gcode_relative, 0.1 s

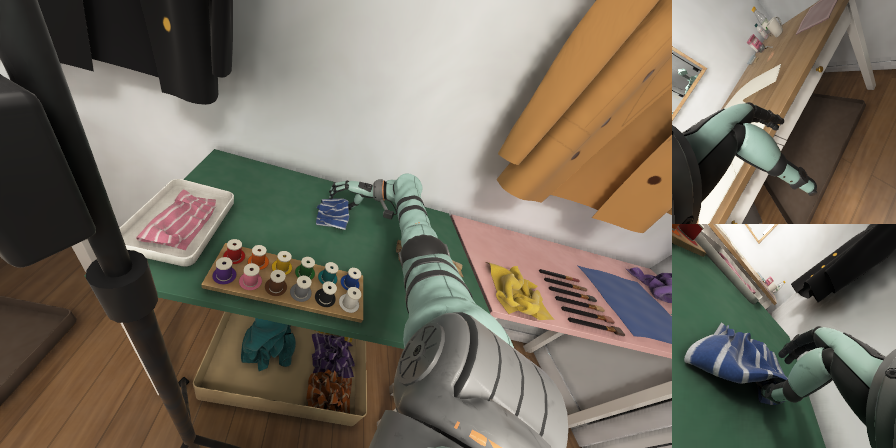R 497 -686 36, 44 14 -89, 81 37 46, 44, tips 13 11 104, 17 67 105, 3 67 105. L 666 220 168, 0 0 -100, -99 -16 0, 81, tips 13 10 103, 18 -89 104, 3 -89 105. Base. Head -55 30. Camera 213 -76 497, 31 -71 -63, -78 -57 26

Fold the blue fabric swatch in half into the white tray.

T1 G91 G1 X-1.0 Y0.5 Z1.4 A0.0 B0.0 C0.0 S44.7
